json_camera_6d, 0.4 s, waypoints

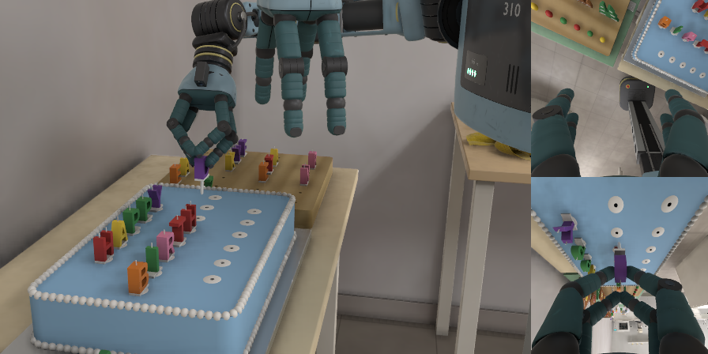R -98 -34 974, -12 95 -29, 98 7 -19, 8, tips 18 -11 130, 19 13 131, -19 6 128, -19 -4 127. L 28 -67 618, -1 95 31, -20 -31 93, 112, tips 19 66 131, 19 -66 131, -19 -66 131, -19 66 131. Base. Camera 1314, 1 -95 -31
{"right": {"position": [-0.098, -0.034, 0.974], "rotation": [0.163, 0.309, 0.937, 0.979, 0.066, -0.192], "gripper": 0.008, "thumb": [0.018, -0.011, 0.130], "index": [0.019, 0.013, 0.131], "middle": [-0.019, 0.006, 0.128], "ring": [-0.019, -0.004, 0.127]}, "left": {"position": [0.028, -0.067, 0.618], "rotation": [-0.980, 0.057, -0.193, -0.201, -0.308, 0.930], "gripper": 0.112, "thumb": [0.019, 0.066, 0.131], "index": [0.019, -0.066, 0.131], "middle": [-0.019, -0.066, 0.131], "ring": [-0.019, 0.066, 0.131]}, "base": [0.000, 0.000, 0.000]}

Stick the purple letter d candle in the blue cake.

{"right": {"position": [-0.102, -0.015, 0.973], "rotation": [0.163, 0.313, 0.936, 0.978, 0.072, -0.194], "gripper": 0.000, "thumb": [0.019, 0.008, 0.121], "index": [0.019, -0.017, 0.113], "middle": [-0.019, -0.015, 0.115], "ring": [-0.019, 0.016, 0.115]}, "left": {"position": [0.029, -0.068, 0.619], "rotation": [-0.980, 0.057, -0.193, -0.201, -0.309, 0.930], "gripper": 0.112, "thumb": [0.019, 0.066, 0.131], "index": [0.019, -0.066, 0.131], "middle": [-0.019, -0.066, 0.131], "ring": [-0.019, 0.066, 0.131]}, "base": [0.000, 0.000, 0.000]}
